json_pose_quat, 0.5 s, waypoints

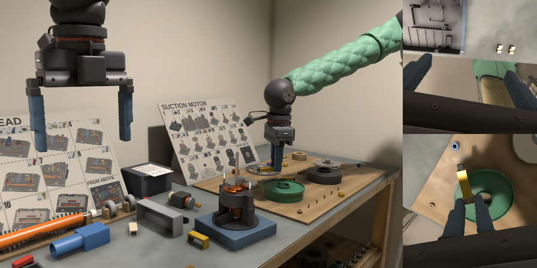R 599 -191 929, 0 0 -100, 86 -52 0, 16. L 456 407 1106, 0 0 -100, 0 -100 0, 110. Base. Camera -29 580 1204, 77 -61 -18, -62 -79 1
{"right": {"position": [0.599, -0.191, 0.929], "rotation": [0.000, -0.870, -0.492, -0.001], "gripper": 0.016}, "left": {"position": [0.456, 0.407, 1.106], "rotation": [0.000, -1.000, 0.000, 0.001], "gripper": 0.110}, "base": [0.000, 0.000, 0.000]}

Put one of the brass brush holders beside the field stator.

{"right": {"position": [0.533, -0.062, 0.930], "rotation": [0.000, -0.707, -0.707, 0.002], "gripper": 0.000}, "left": {"position": [0.457, 0.407, 1.106], "rotation": [0.001, -1.000, 0.000, 0.001]}}
